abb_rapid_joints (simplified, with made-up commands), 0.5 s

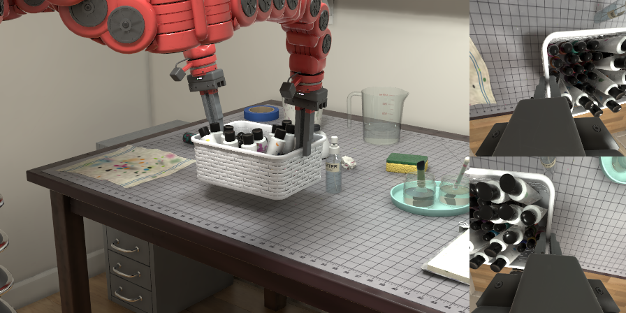R joints 49 32 -32 -3 10 -25 8, 673 -165 151, 4 9 -100, 8 -99 -8, 7. L joints 48 31 -34 -3 13 -24 22, 672 84 150, 7 -20 -98, 8 -98 21, 8. Torso joints 727. Camera -583 -1137 641, 70 65 -30, 68 -74 -2
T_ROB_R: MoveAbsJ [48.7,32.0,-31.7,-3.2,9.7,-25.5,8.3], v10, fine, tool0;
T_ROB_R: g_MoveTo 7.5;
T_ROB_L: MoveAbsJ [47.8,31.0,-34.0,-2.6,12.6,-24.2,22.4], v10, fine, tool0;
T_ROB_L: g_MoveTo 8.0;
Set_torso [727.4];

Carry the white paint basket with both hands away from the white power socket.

T_ROB_R: MoveAbsJ [33.3,31.0,-29.5,-3.4,6.4,-24.4,19.1], v300, fine, tool0;
T_ROB_R: g_MoveTo 0.0;
T_ROB_L: MoveAbsJ [57.2,30.2,-31.8,-2.9,12.2,-24.4,8.6], v300, fine, tool0;
T_ROB_L: g_MoveTo 0.0;
Set_torso [730.9];
